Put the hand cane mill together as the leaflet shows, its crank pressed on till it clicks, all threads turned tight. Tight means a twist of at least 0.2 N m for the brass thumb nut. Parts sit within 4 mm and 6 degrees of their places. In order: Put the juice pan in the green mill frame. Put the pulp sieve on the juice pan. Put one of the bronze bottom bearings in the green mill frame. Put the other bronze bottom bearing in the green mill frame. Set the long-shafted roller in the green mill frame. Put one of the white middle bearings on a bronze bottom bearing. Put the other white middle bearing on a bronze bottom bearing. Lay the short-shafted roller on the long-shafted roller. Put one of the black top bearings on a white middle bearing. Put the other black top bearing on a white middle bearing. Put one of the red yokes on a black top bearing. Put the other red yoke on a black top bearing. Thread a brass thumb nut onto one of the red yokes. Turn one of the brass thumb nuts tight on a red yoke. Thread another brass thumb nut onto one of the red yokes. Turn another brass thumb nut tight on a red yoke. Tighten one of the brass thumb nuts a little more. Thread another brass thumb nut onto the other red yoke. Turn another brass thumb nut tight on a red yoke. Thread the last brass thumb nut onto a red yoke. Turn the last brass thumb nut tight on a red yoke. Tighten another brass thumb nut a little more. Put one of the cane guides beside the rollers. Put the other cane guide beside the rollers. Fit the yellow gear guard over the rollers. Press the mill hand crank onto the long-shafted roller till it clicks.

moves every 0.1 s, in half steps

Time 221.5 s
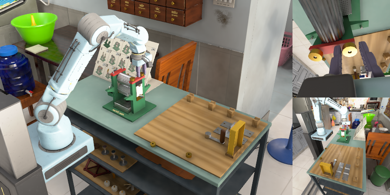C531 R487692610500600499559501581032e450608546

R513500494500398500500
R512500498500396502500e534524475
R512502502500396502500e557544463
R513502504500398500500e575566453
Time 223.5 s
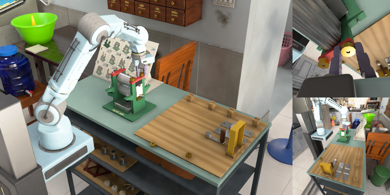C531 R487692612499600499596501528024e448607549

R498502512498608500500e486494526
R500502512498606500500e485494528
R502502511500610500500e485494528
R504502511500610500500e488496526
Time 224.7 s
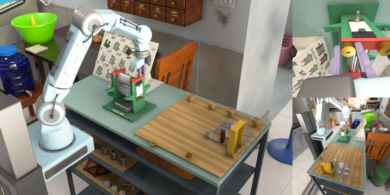C531 R491692615500600499441499419024e440604564

R505502493500612500500
R504502490500612500500
R500502490500610500500e489496508
R498502489500608500500
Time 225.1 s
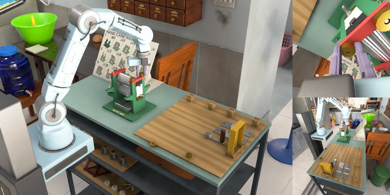C531 R493692613499600499401499489024e437604567

R496502489500610500500
R493502491500608498500
R491502492500608498500
R491502492500608500500
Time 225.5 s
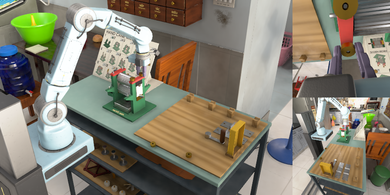C531 R492692610499600499424500565024e433602570

R490502496500586500500
R494500499500546500500
Re501500496
hold
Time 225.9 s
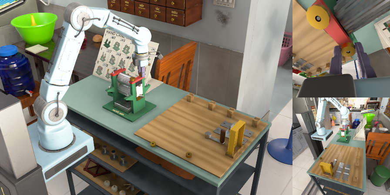C531 R491692610499600499456501590024e431602571

hold
hold
R498500502500500500510
R498500502500500500507
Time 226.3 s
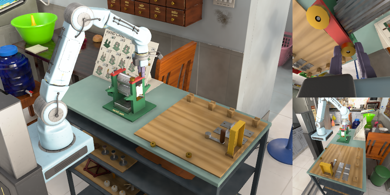C531 R491692610499600499456501590026e431602570

hold
hold
R502500502500478500500
R506500503500436500500
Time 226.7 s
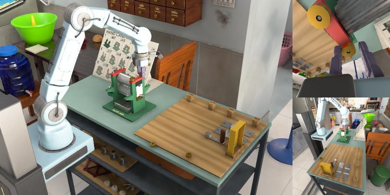C531 R491692609500600499451501587031e431602570

R511500508500404500500
R510502512500392500500
R508502511500392502500
R504500513500392502500e525506486
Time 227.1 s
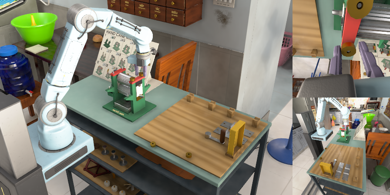C531 R493692611499600499404500529031e435603569

R502500514500390500500e523506483
R498500514500388500500e519506485
R496500513500388500500
R494500511500388500500
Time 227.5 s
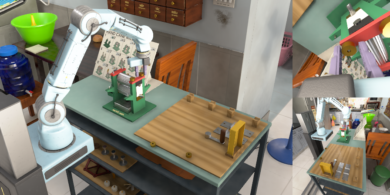C531 R492692615499600499414499449031e439604565

R490500509500388500500
R487500508500388500500
R485500506500388500500e513502482
R486500502500390500500e514502478
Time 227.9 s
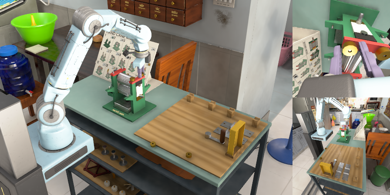C531 R490692616499600499481499402031e441605562

R486500498500388500500e512502478
R487502496500390500500e509502479
R489502492500394500500e510502477
R493500493500420500500e507500481
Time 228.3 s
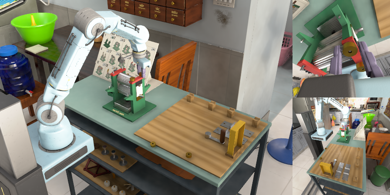C531 R487692616499600499552500414031e444605557

R497498495500462500500e504500490
hold
hold
R500500500500500500468
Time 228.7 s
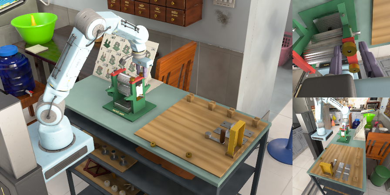C531 R487692615499600499572500431031e444605556

hold
hold
hold
hold
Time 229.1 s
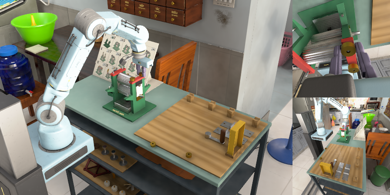C531 R487692614499600499573500431025e444605556

hold
R499500504500508500500
R503500505500540500500
R511500506500576500500
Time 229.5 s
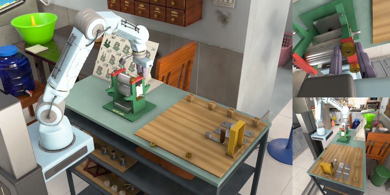C531 R487692615499600499569500427025e444605556

R513500504500598500500
R514500502500608500500
R514500500500612500500e493500519
R514500498500612500500e493500515
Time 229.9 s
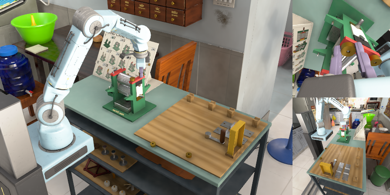C531 R490692615499600499491499400025e442605561

R513500494500612500500e491498517
R511500492500612500500e487496516
R508500491498610500500e487498516
R506500489498612500500e486498514
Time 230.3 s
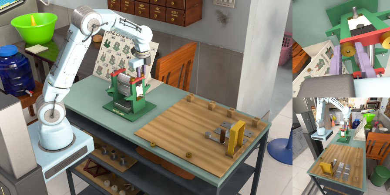C531 R492692614499600499421499438025e439604565

R504500488500614500500e484496514
R502500488500612500500e484494514
R498500489500612500500e484494514
R496500489500614500500e482494513
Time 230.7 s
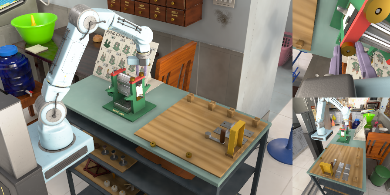C531 R493692612499600499402500517025e436603567

R493500491500608500500e482496513
R493500493500596500500e484496512
R492500497500570500500
R494500499500534500500
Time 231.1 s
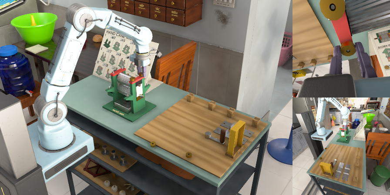C531 R492692610500600499434501575025e433602570

R496500501500512500500
hold
hold
R496500501500516500500
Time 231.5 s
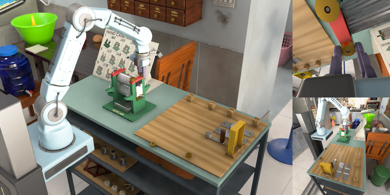C531 R492692610500600499438501578024e432602570

R496500501500532500500
R494500501500536500500
R494500501500532500500
R496500501500520500500
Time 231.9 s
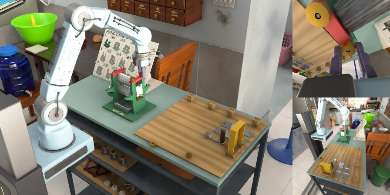C531 R491692610500600499455501589025e431602571

R495500503
hold
hold
R497500504502502502510
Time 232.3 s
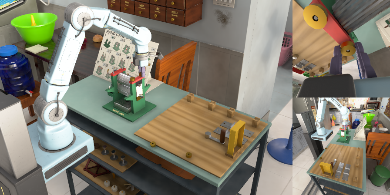C531 R491692610500600499460501592025e431602571

R497500504502502502507
R497500504500500500500
hold
R499496504500476500500
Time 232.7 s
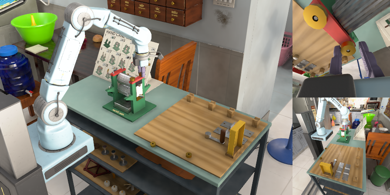C531 R491692610500600499459501591032e431602571

R504488503500436502500
R508478503502408500500
R509472508502400500500
R505472507500398500500
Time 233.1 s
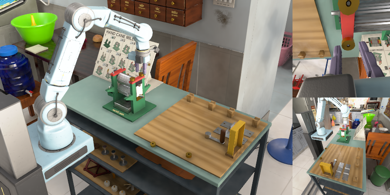C531 R493687611500600499411500545032e432602568

R492480499498398500500
R478488486498396500500e493490468
R466494474500394502500
R459498467500396502500
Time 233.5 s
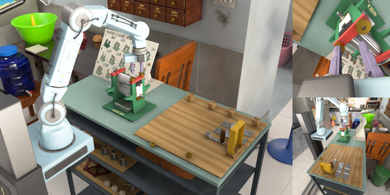C531 R487685607499600499405499469032e431600562

R458500471500396500500
R465504480500394500500
R475510492498394502500
R480516499498390502500
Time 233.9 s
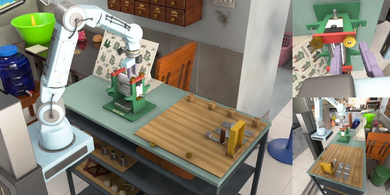C531 R480686604499600499456499410032e426597557

R483522503500388500500
R486526502500388500500e514504486
R486522498500390500500
R489514492500392500500
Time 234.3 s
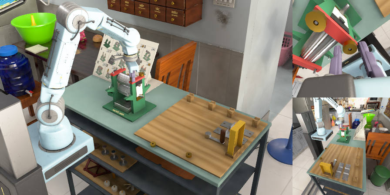C531 R477691603499600499537499407032e428598555

R489508492500406500500
R495504495500446500500
hold
hold
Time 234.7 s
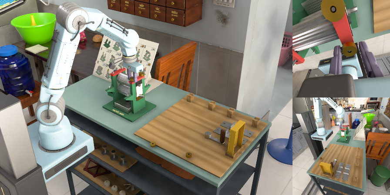C531 R476692603499600499566500425032e429597553

R500500500500502500468
hold
R500500500500500500500
hold
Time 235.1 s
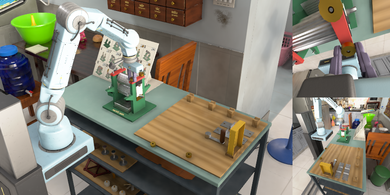C531 R477692602500600499566500425025e429597553

hold
R501500504500528500500
R508502503500566500500
R512502504500592500500
